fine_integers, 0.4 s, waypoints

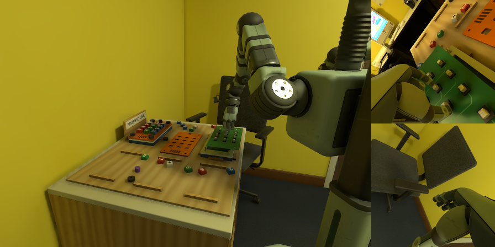R 460 -249 165, 0 0 -100, 100 -10 0, 81, tips 13 -10 103, 18 89 104, 3 90 105, -11 90 102. L 359 212 82, 1 -1 -100, 86 -50 1, 26, tips 13 -14 105, 13 -66 105, 5 -38 53, -8 -36 46. Base. Camera -449 585 433, 92 -21 -33, -23 -97 0
45974,-24880,16462,-23260,-21085,-32,8060,1253,-1035,10329,1775,8899,10427,330,8963,10528,-1055,8991,10218,35870,21242,8201,27147,15590,26,2582,1269,-1362,10454,1310,-6610,10519,541,-3797,5251,-847,-3588,4644,0,0,0

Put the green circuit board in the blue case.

45974,-24900,16454,-23269,-21094,-18,8060,1251,-1032,10330,1776,8897,10428,329,8961,10529,-1056,8988,10219,37430,22872,7627,27161,15598,214,1065,1362,-2722,10245,1347,-5327,10334,544,-3799,5243,-845,-3592,4637,9,-24,1
